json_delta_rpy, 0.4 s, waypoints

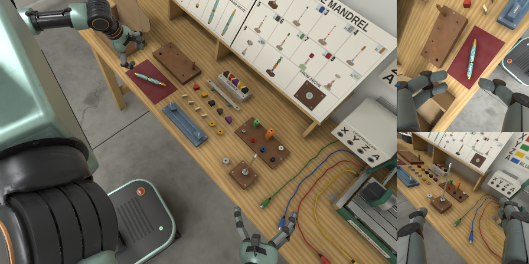R 408 -351 193, 75 55 -36, 66 -65 39, 126, tips 0 -75 146, 12 74 147, -12 74 147. L 381 358 145, 35 0 -94, -74 -61 -27, 50, tips 0 34 131, 12 -33 132, -12 -33 132. Base. Camera 170 -336 927, 27 35 -90, 84 -54 4

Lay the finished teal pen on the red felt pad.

{"done": true}
